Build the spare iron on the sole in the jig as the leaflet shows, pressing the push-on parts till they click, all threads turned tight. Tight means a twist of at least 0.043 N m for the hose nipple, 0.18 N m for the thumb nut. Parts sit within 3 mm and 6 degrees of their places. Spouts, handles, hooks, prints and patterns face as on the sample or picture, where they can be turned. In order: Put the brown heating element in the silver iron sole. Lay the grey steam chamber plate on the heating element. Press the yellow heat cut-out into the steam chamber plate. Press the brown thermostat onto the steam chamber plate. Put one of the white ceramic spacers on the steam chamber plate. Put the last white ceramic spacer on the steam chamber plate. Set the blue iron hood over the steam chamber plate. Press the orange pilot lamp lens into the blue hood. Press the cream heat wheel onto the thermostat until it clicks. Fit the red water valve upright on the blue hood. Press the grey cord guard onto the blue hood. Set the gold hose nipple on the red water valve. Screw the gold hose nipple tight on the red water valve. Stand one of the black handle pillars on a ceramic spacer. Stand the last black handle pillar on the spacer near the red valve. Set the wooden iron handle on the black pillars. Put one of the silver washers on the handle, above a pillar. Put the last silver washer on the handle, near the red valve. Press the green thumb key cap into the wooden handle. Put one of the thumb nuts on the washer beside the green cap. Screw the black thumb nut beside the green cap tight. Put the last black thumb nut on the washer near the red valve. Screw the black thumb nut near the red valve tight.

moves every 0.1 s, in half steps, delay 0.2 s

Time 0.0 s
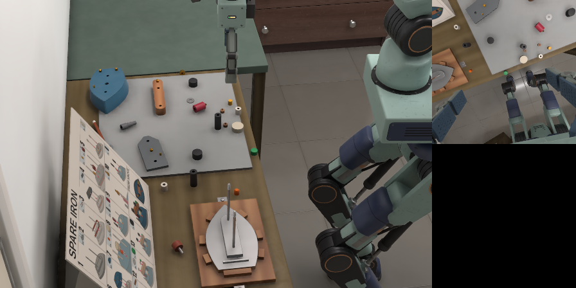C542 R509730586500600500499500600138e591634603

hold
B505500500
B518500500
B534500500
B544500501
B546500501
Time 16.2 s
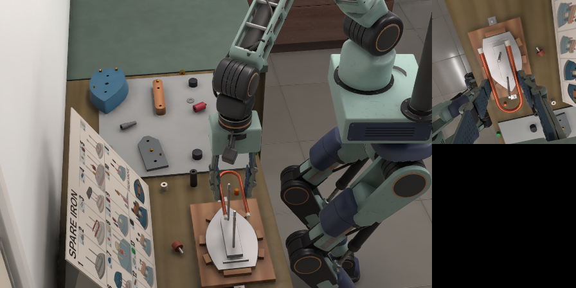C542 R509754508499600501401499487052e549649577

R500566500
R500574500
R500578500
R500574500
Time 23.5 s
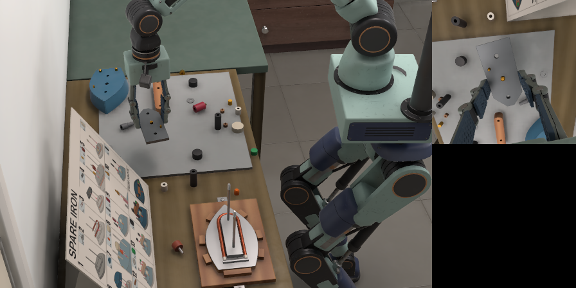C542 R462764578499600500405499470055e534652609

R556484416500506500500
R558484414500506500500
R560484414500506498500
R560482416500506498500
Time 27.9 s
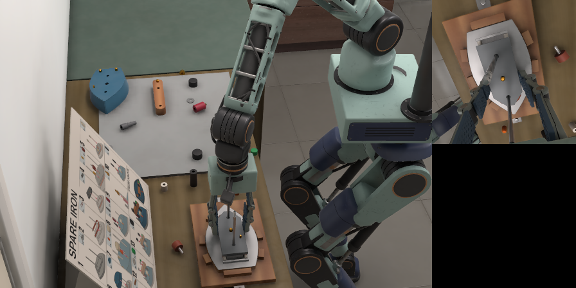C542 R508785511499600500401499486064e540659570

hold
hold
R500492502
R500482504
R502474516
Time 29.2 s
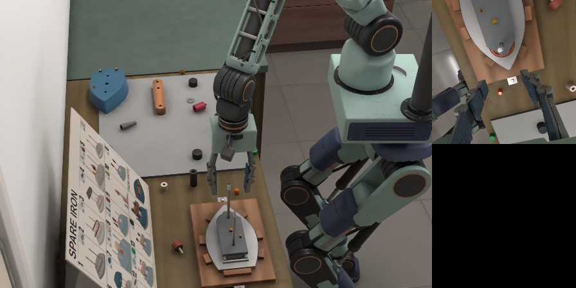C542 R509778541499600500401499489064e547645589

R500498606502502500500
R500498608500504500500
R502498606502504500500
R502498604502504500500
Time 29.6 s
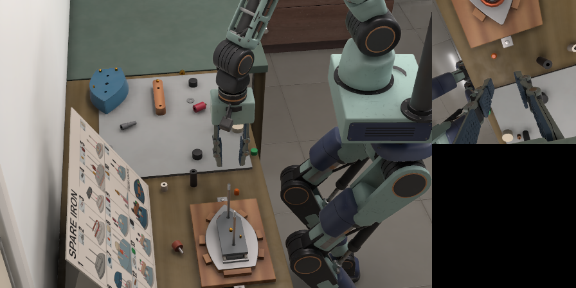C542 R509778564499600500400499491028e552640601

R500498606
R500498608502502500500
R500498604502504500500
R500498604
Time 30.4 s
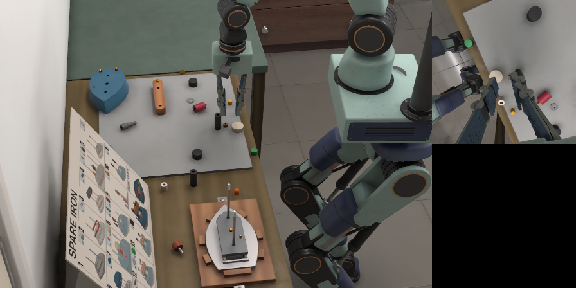C542 R510777610499600499400499496026e562636618

R501504592502502500500
R501514572502502500500
R500526546
R500526522502502500500
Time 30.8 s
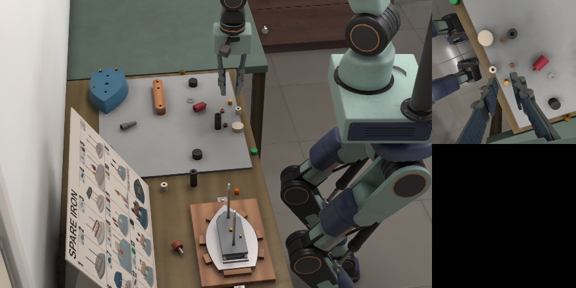C542 R510778629500600499400500498026e562637625

R499520506
hold
R500504498
hold
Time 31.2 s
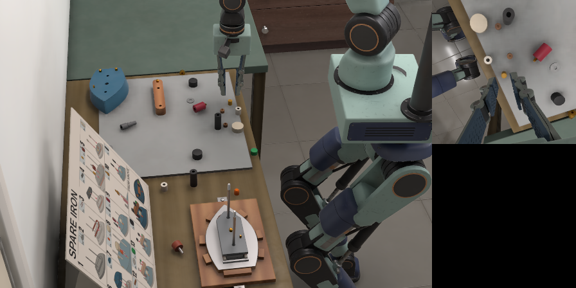C542 R510783632500600500400500499026e558639627

hold
R500510500
R500522500
R500532500
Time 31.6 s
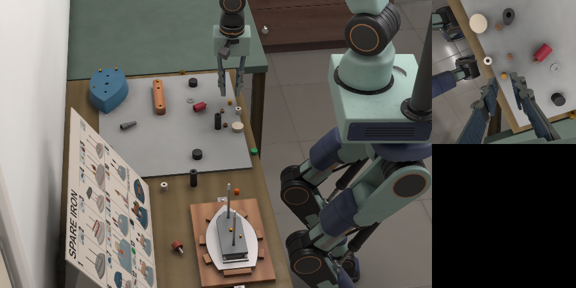C542 R510783632500600500400500499026e557639627

R500536500
R500530500
R500518500
hold
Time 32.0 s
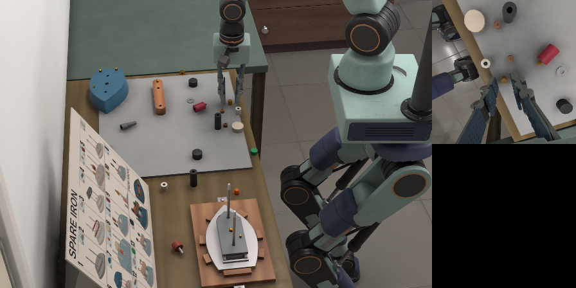C542 R510790632500600500400500499026e551643629

R500502500
hold
R500500500500500500474
hold
hold
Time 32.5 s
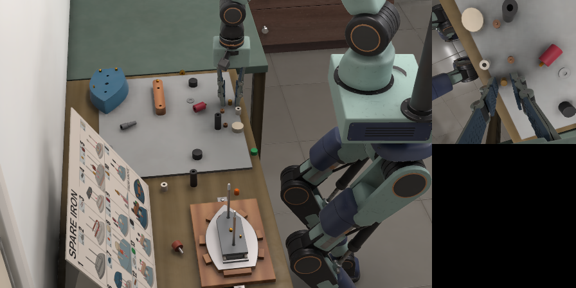C542 R510791632500600500400500499026e550643629

hold
hold
hold
hold
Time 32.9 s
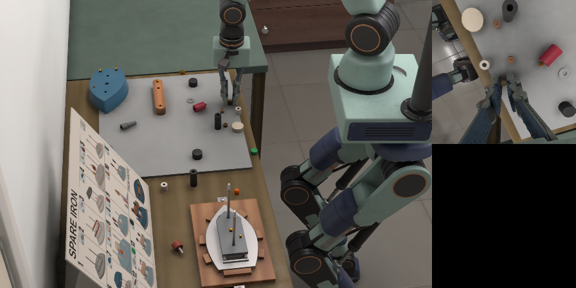C542 R510791632500600500400500499011e550643629

hold
R500492500
R500482498
R502470484
R503462466
R502460441
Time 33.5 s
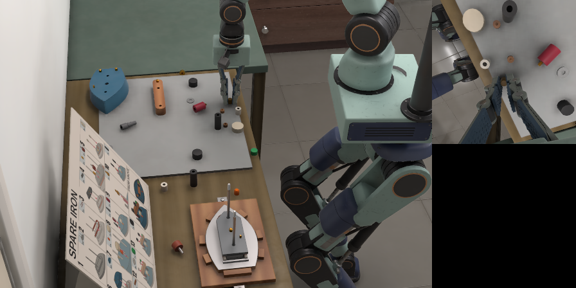C542 R510789631500600500400500499011e554641628

R502462419
R503464405
R504466399
R502468399498502498500
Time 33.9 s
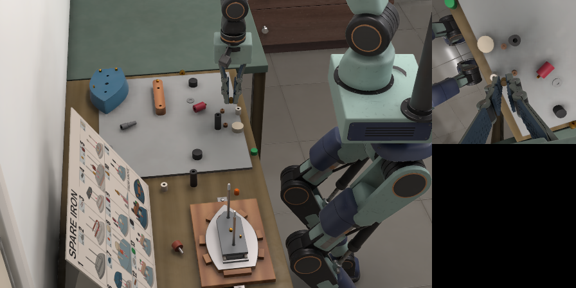C542 R511780617500600501400500499011e560637619

R502468399
R502468401
R502468399498502500500
R504468397
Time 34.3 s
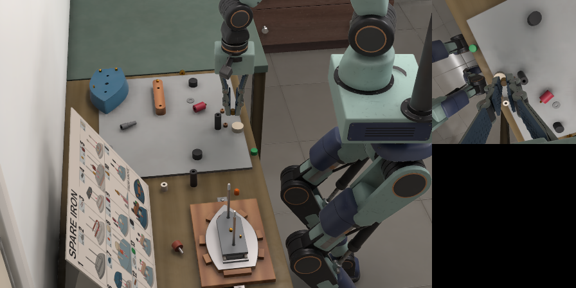C542 R512773596500600501400500500011e565635611

R502468399
R502466399
R503468401
R504468401500502500500
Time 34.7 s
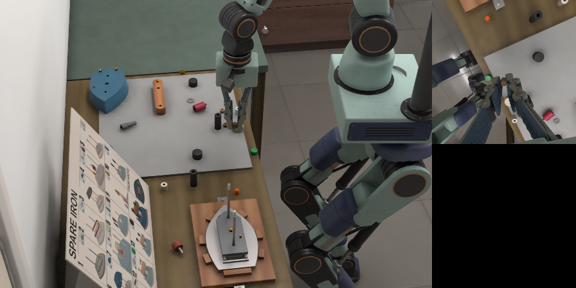C542 R512766573500600501400500501011e566634605

R504468399
R502468397
R502468399
R502466399
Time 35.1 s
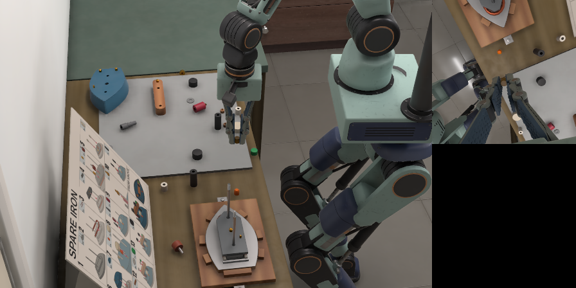C542 R513758552500600501400500502011e562636599

R504466399498502500500
R504468399
R502468399
R501472403
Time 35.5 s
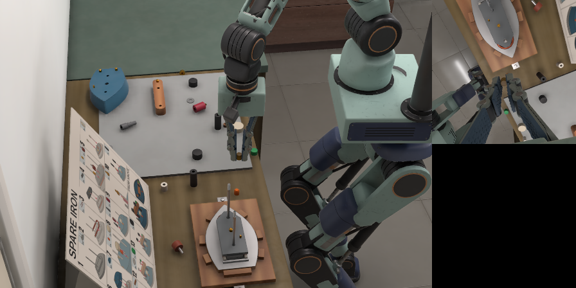C542 R513751529500600501400500503011e557640591

R503478409
R503504425
R501534448498502500500
R499570474
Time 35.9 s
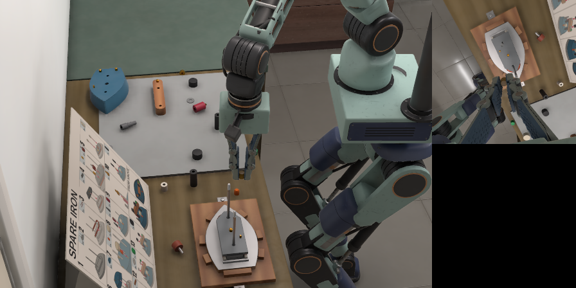C542 R514746509500600501400499503011e551646580

R499592490
R502598498
R500594502
R500568502
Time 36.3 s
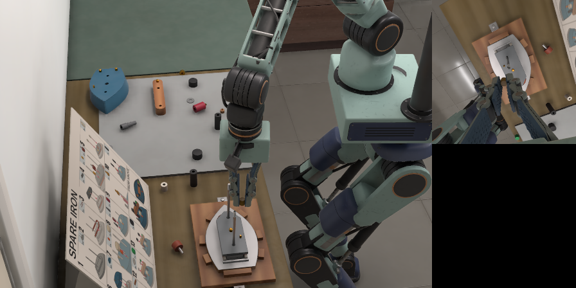C542 R514762504500600501400500503011e545652574

R500544500
R500520500
hold
hold
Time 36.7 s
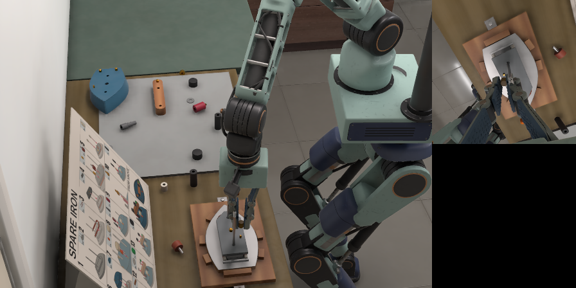C542 R514775504500600500400500503011e542656571

hold
hold
R500508500
R500518500
R500526500
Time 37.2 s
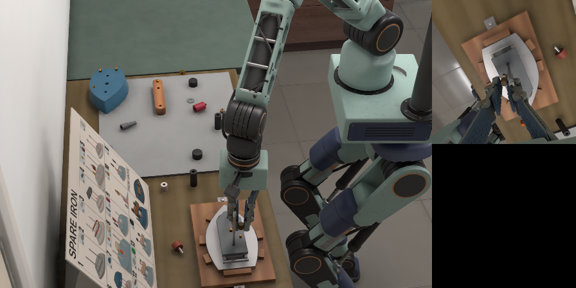C542 R514775504500600500400500503011e542656570

R500528500
R500524500
R500516500
R500510500
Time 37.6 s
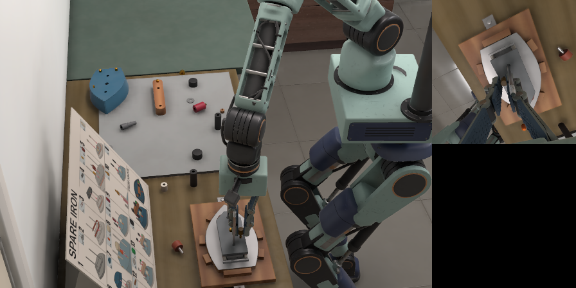C542 R514781504500600500400500503011e541659569

R500508500
hold
hold
R500506500
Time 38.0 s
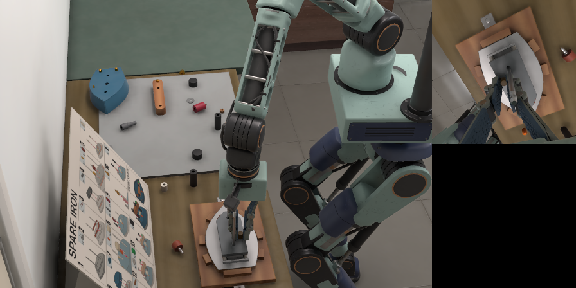C542 R514783504500600500400500503011e540659568

R500508500
R500514500
R500518500
R500522500
R500524500
hold
